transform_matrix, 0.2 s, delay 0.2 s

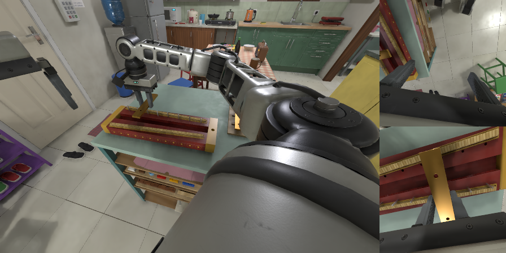R 519 -297 117, 0 0 -100, 90 44 0, 32. L 428 -21 275, 0 0 -100, 0 100 0, 110. Base. Head -51 44. Camera 92 -64 427, 45 -55 -70, -77 -63 0
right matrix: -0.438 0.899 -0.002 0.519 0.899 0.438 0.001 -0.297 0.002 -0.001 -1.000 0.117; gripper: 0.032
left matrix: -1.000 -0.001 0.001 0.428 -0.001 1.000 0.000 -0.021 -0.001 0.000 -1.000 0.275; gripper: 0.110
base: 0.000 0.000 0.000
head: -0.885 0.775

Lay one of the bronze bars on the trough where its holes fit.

right matrix: -0.443 0.897 0.005 0.596 0.897 0.443 -0.003 -0.238 -0.004 0.003 -1.000 0.114; gripper: 0.016
left matrix: -1.000 -0.002 0.001 0.428 -0.002 1.000 0.000 -0.021 -0.001 0.000 -1.000 0.275
base: 0.000 0.000 0.001
